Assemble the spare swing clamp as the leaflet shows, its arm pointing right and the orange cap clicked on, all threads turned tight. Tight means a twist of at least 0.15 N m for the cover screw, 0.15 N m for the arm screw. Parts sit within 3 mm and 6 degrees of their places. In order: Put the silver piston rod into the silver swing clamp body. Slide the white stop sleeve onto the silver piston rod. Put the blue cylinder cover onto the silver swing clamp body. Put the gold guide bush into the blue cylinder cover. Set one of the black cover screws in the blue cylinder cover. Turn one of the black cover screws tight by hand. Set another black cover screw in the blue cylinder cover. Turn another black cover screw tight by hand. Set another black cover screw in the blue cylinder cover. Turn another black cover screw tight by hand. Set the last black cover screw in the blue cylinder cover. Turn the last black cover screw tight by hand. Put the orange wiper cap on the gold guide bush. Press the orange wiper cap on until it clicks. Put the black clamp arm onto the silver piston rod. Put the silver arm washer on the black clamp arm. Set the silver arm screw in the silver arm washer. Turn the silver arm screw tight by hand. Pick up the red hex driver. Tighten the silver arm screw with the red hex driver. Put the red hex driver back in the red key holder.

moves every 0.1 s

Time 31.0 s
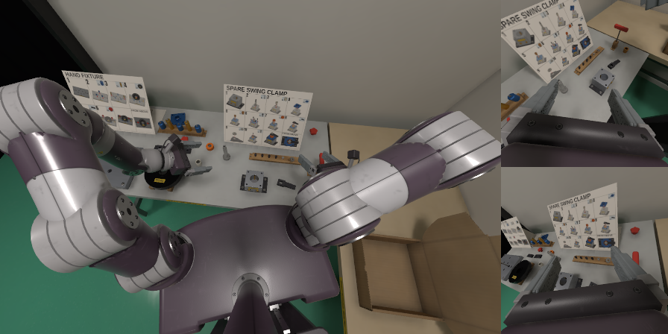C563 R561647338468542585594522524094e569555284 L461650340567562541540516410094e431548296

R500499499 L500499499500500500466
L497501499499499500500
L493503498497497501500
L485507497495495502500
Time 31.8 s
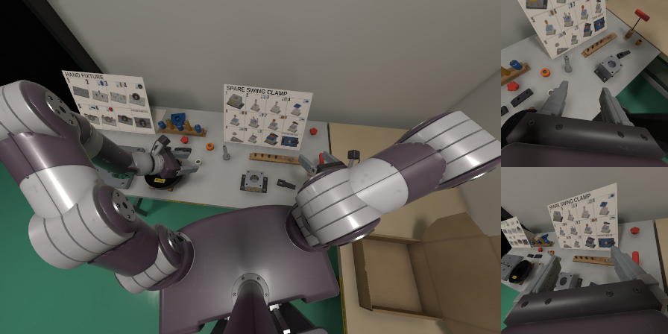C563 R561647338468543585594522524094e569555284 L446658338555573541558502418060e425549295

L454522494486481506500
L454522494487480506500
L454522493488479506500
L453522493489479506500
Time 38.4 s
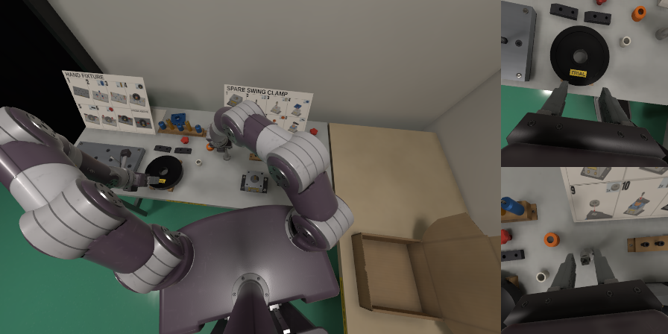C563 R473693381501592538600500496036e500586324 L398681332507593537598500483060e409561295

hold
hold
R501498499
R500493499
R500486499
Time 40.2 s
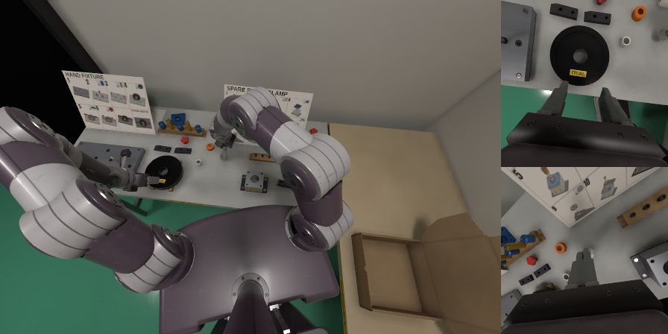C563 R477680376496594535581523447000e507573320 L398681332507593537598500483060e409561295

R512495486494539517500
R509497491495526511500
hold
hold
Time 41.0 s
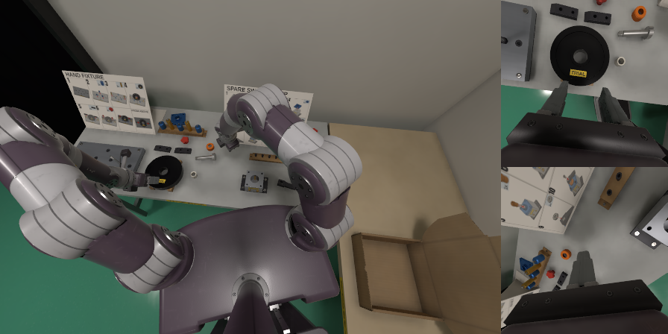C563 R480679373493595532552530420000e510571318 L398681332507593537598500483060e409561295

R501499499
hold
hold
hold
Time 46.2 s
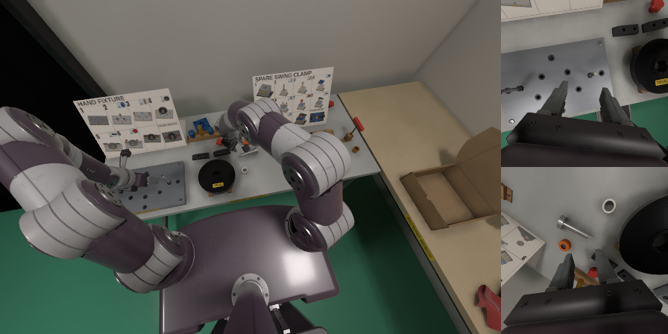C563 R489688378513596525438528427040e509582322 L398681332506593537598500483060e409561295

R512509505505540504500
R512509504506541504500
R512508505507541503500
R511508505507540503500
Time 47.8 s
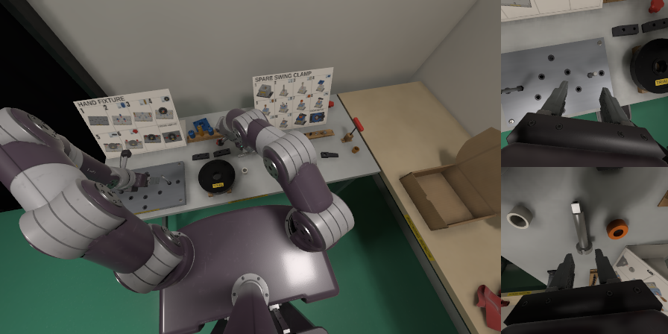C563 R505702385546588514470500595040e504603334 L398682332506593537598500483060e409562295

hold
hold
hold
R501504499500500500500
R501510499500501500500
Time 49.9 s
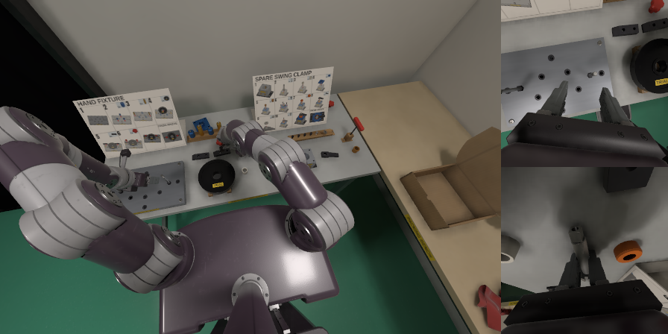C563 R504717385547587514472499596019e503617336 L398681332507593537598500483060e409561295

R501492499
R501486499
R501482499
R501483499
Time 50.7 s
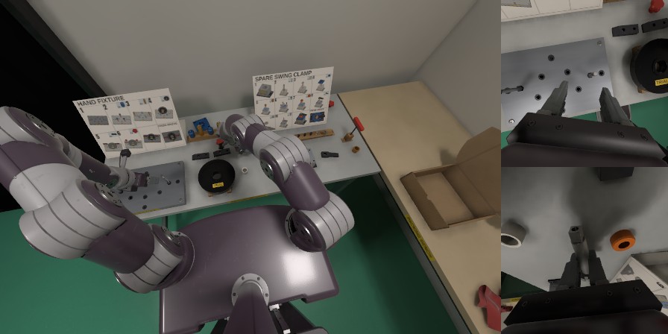C563 R504710385547587514472499596019e503610336 L398681332507593537598500483060e409561295

hold
hold
R502494500499497500500
R502489501498493499500
R503487503496484498500
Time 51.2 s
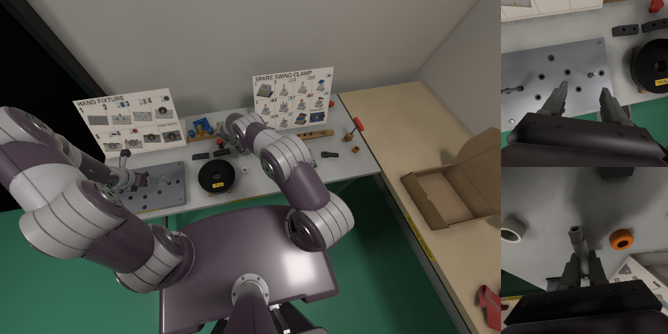C563 R505709385546587515467501595019e503608336 L398681332507593537598500483060e409561295

R505488504494475497500
R507490505493469495500
R507492506492466493500
R507493506492465491500
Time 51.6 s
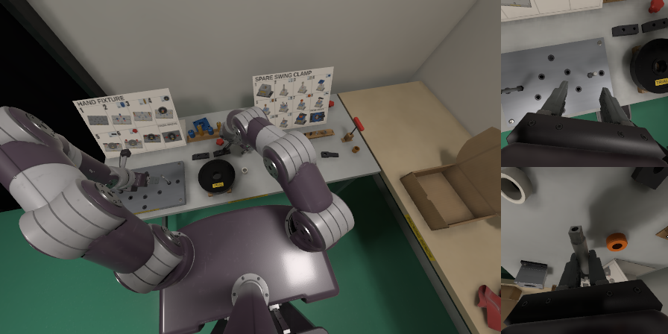C563 R507705388543586526432513572019e504602335 L398681332507593537598500483060e409561295

R506493507493465491500
R507494506493465490500
R508495506494466488500
R508495506495467487500
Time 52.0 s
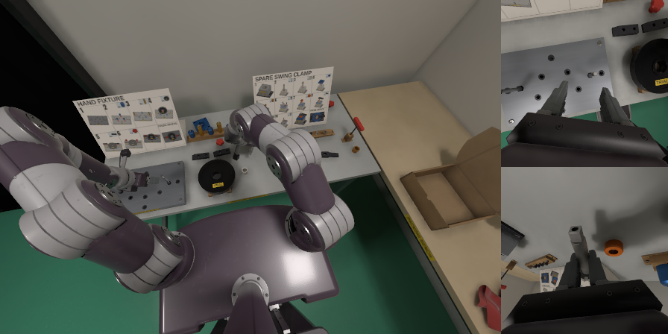C563 R510703391540583538409531527019e506598334 L398681332507593537598500483060e409561295

R507495507495467486500
R507495506495467485500 L501499499
R506495506495468484500
R507495506496469482500
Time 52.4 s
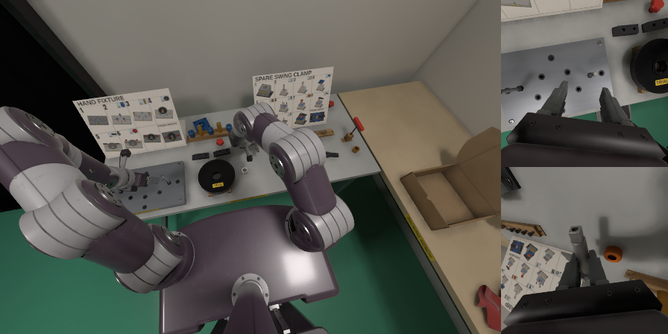C563 R512702394535579550416550480019e508597334 L398681332507593537598500483060e409561295

R507496506497468481500
R507496506497469480500
R507496506497470479500
R507496506497471479500
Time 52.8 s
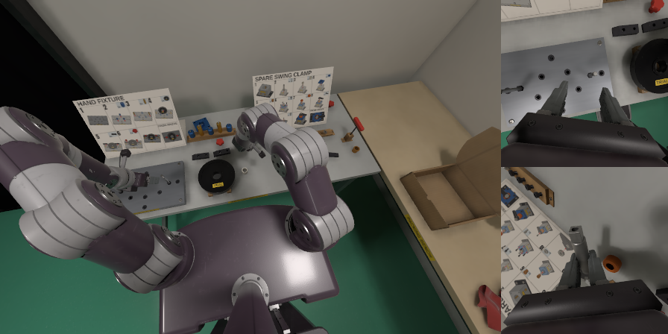C563 R515701397532572561451568445019e510597334 L398681332507593537598500483060e409561295

R507496506498471478500
R507496506499472476500e503505504
R506496506499473475500e503505505
R506496506499473475500e504506504
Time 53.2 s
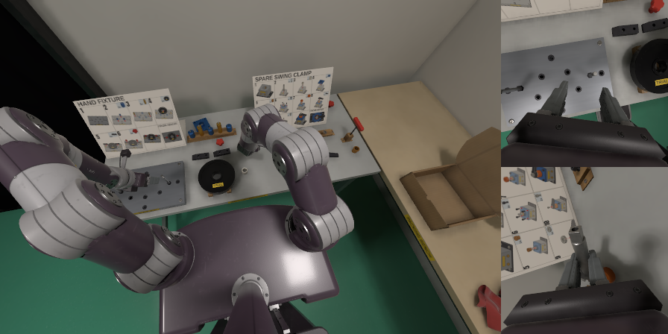C563 R517700401528564571503573432019e512599335 L398681332506593537599500483060e409561295

R507497505500474474500e505507503
R507497505500475473500
R507497506501476472500
R506497506501477472500
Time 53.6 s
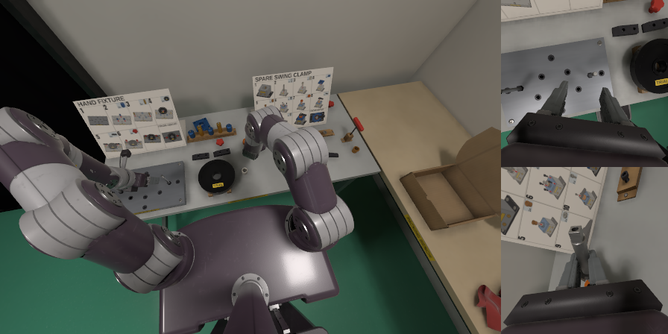C563 R519700403524557579548563439019e514602336 L398681332507593537598500483060e409561295

R507498505502478471500e508513501
R507498505502479470500e510517496
R507499505502480469500
R506500505502482470500
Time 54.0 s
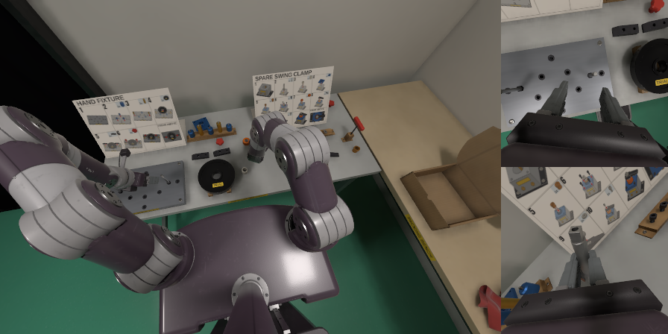C563 R522698406520545587589528465019e518607335 L398680332506593537598500483060e409560294

R506504504503485473500
R504506502502489481500
R503507500501494490500
R502504499501498496500e505512491 Le499500501
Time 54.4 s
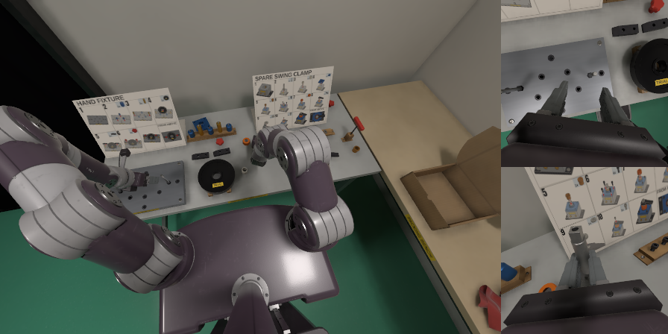C563 R524701408517538591598501481019e522615331 L398680332506593537598500483060e409560295

R501501499
R500498499500500500500
R500498499
hold
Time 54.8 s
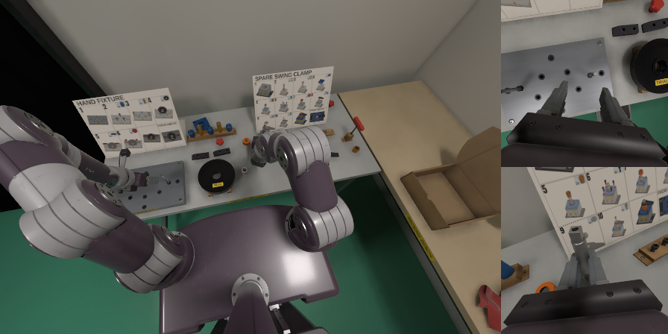C563 R524702408518537591598500481019e522617329 L398680332506593537598500483060e409560295

R501501499
R500502499e502507497 Le499500501
R500503499e502508495
R500504498e502508496 Le499500501
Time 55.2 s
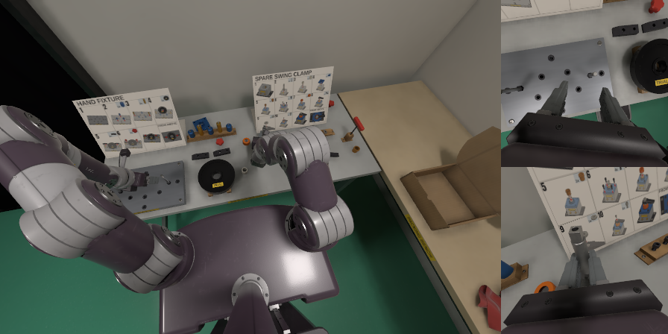C563 R524703408518537591598500481019e523619327 L398680332506593537599500483060e409560295

R501504498e502509497 Le498500501
R501504499e502508497
R501504499e502508497 Le499501501
R500504498e502508497 Le499500501
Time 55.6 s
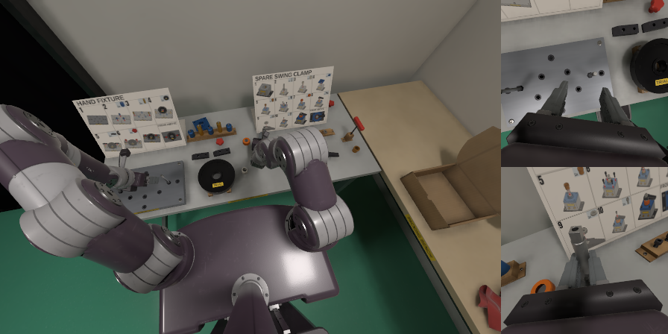C563 R524706408518537591598500481019e523622326 L398680332507593537598500483060e409560295

R500503499e502508497 Le498500501
R500504499e502509497 Le498500501
R501504498e502509497
R501503498e502508497 Le499500501
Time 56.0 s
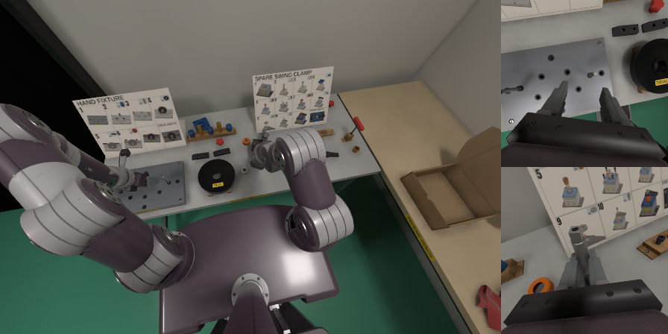C563 R523708408518537591598500481019e524625324 L398680332507593537599500483060e408560295

R501498499e500500501
hold
hold
R501499499
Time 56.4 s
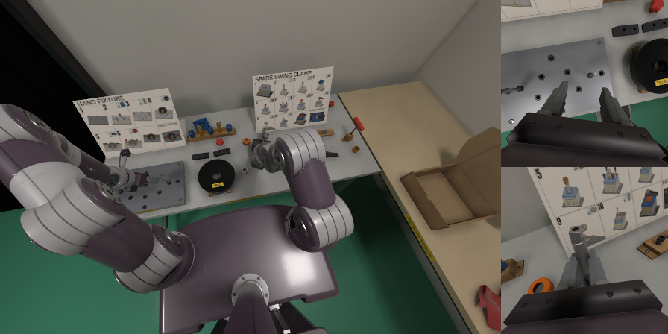C563 R523708408518537591598500481019e524625324 L398681332507593537598500483060e408560296

hold
hold
R501499499501500500518
hold
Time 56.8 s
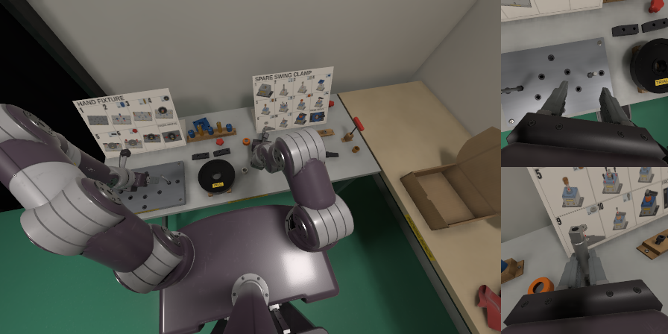C563 R523708408518537591598500481030e524625324 L398681332507593537598500483060e408560296

hold
hold
hold
R501495499
R501488499e503492494
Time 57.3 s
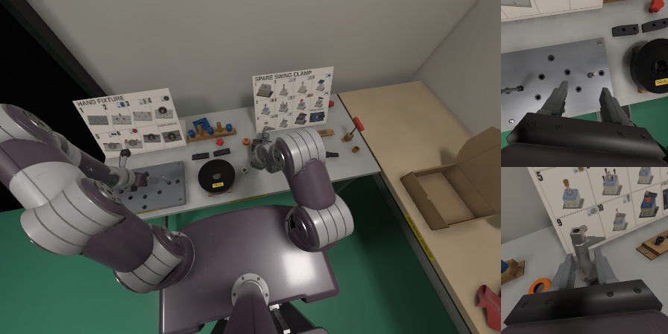C563 R523707408518537591598500481037e524625324 L398681332507593537598500483060e408560296

R501476499499500501500
R501465499498500501500
R501459499494500501500
R501459500489500501500
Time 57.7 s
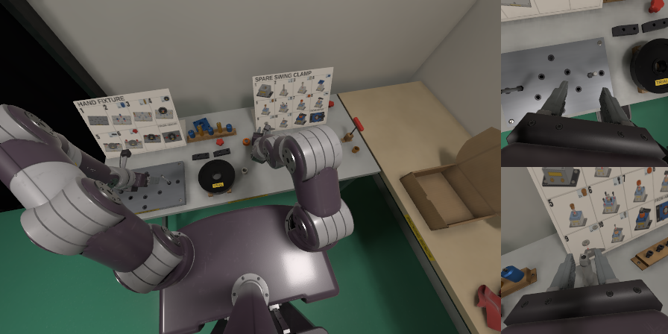C563 R523693408517542589598500481037e525612322 L398681332507593537598500483060e408561296

R502467500485500502500
R502476500483500503500
R502483500482501503500
R501488500481501503500
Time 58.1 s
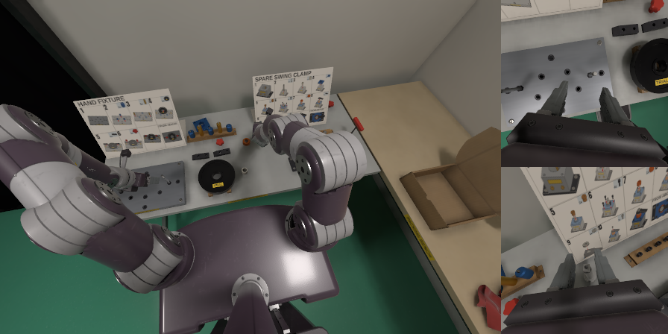C563 R524684408515563576598500481037e527594322 L398681332507593537598500483060e408561296

R500492500481500503500
R501494499482500503500
R501496498482500503500
R501498497481500503500
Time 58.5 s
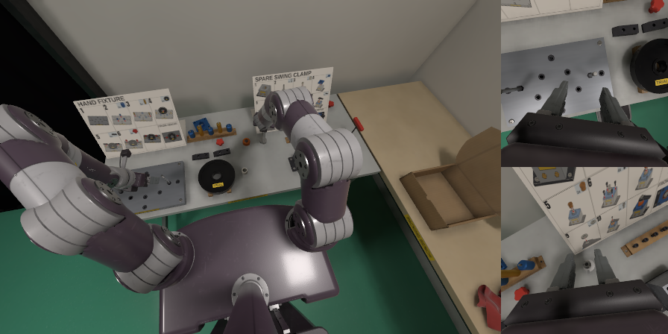C563 R524682408511581558598500481037e527582331 L398681332506593537598500483060e408561296

R500499498483500503500
R501499498486500503500
R502500498487500502500
R502500498487501502500
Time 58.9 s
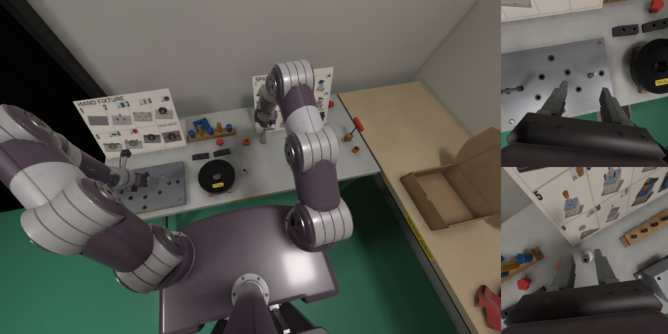C563 R524683407509592539598499481037e528574343 L398681332506593537598500483060e408561296

R501501498486500503500
R499500498485500504500
R498501497483500504500
R498501497483499504500
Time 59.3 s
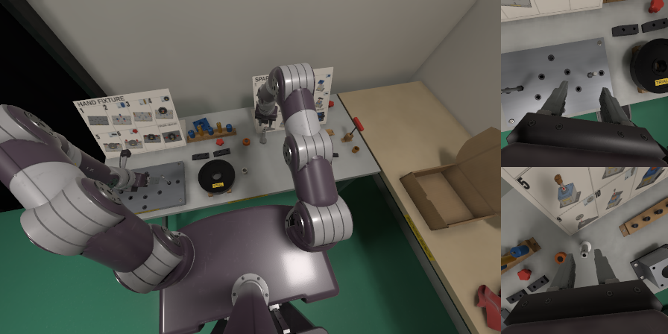C563 R523684406504598517598500481037e530578346 L398681332506593537598500483060e408561296

R499502498484499503500
R500501498487500503500
R501501498491500502500
R501500498496500501500
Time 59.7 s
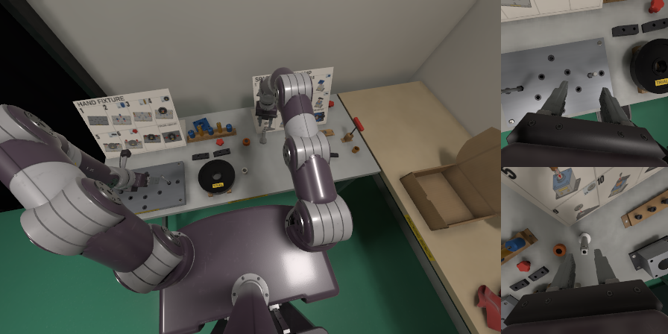C563 R523684406500600501598500481037e531586349 L398681332506593537598500483060e408561295

hold
hold
R500498499500500500500
hold
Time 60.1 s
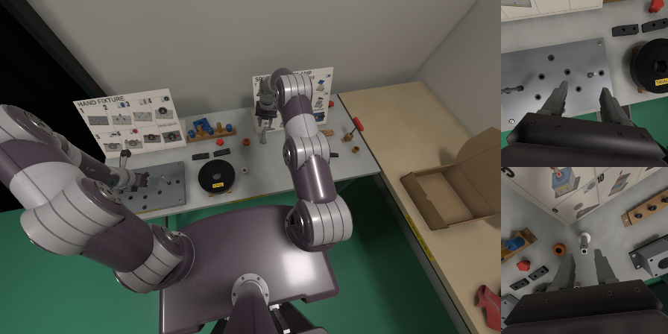C563 R523684406500600500598500481037e531586349 L398681332507593537598500483060e408561296

hold
R501500499
R501503499500504500500
R501507499500508500500
R500513498500511500500
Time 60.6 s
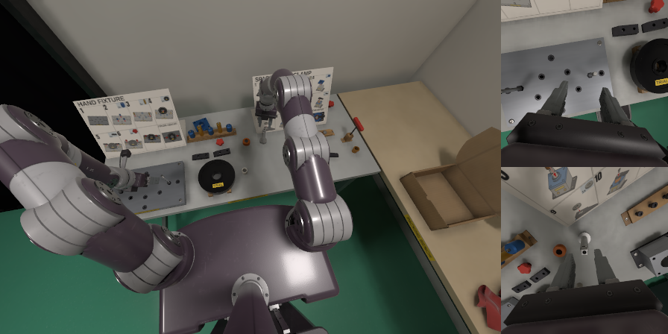C563 R523686406500600500597500476037e531588350 L398681332507593537598500483060e408561296

R500517498500513500500
R500518499500510500500
R501516499
R501511498501501500500
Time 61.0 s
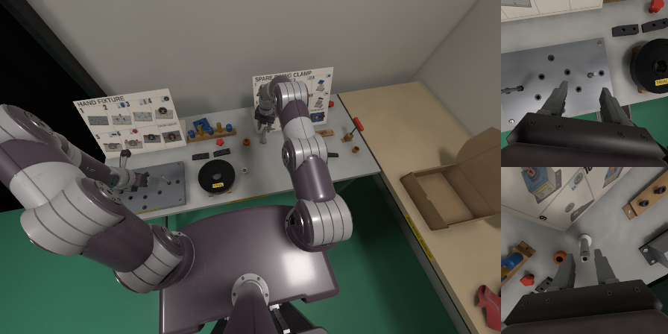C563 R523693405500600500593500463037e531594351 L398681332507593537598500483060e408561296

R501507498
hold
hold
R501499500500500500463
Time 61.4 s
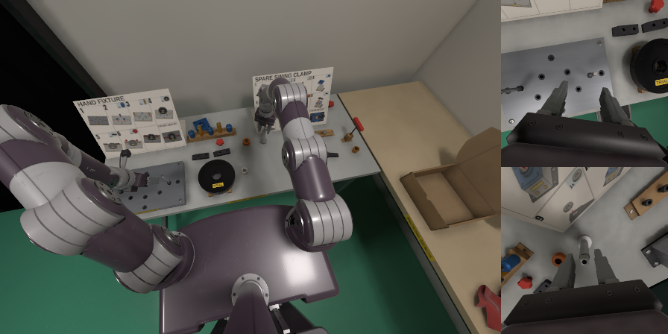C563 R523695405500600500593500463037e531595351 L398681332507593537598500483060e408561296

hold
R501499499
hold
R500498499
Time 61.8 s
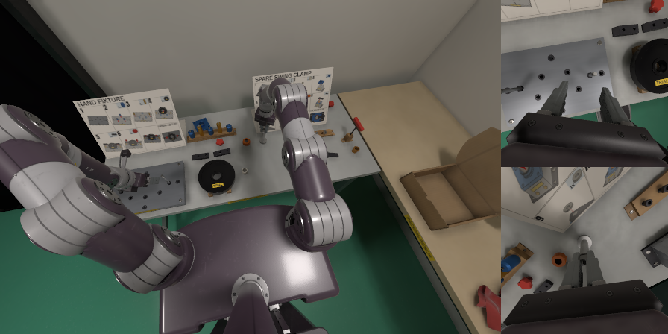C563 R523695405500600500593500463013e531595351 L398681332507593537598500483060e408561296

R501492499
R501486499
R501482499
R500482498
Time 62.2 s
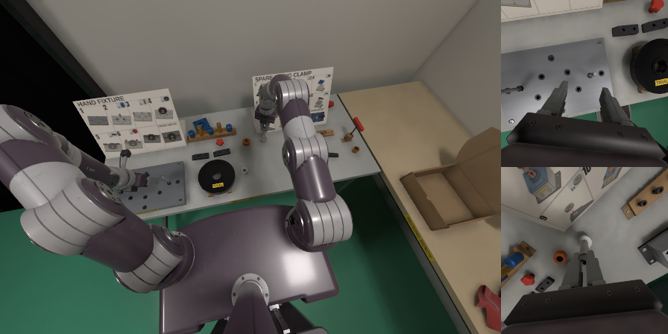C563 R523691405500600500593500463013e531591350 L398681331507593537598500483060e408561295

R500487499
hold
hold
hold
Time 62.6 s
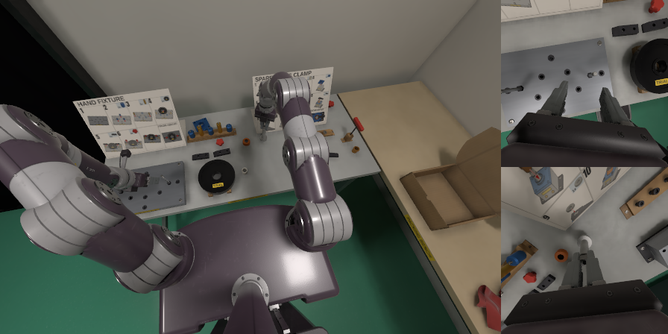C563 R523689405500600500593500463013e531590350 L398681332507593537598500483060e408561295

R503493498500503500500
R506487495500507500500
R512483491500516500500
R519482486500527500500
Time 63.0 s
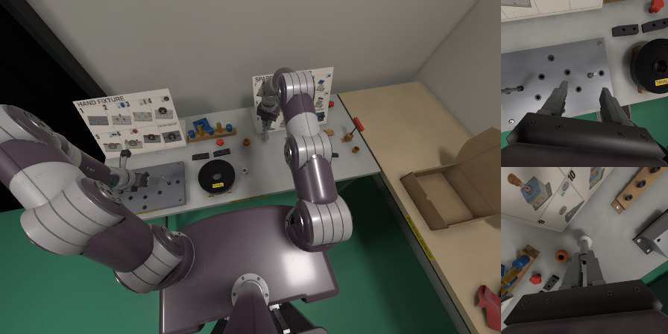C563 R526684403500600500585500448013e532585349 L398681331507593537598500483060e408561295

R527483482500537500500
R531484479500543500500
R533486477499545500500
R532487477499545500500
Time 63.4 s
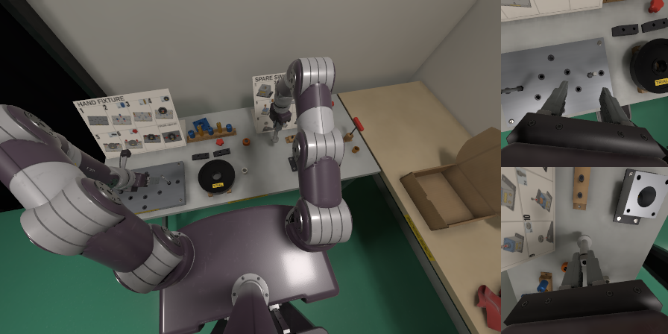C563 R537679396500600501547501412013e539573345 L398681332507593537598500483060e408561296

R532488477499545500500
R532489477500546500500
R531490478499545500500
R532490478499546500500
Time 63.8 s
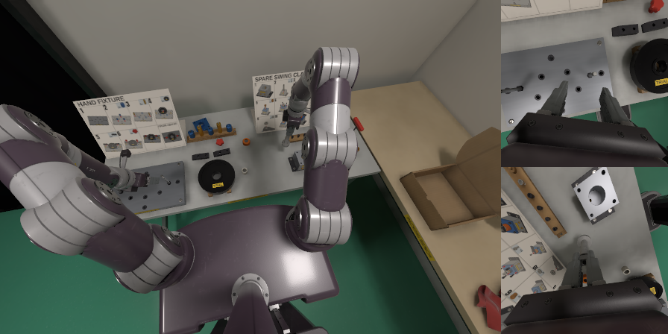C563 R551675385499600501474500403013e547565340 L398681332507593537598500483060e408561296

R532490478499546500500
R532492478500545500500
R532493478499545500500
R531494478499544500500
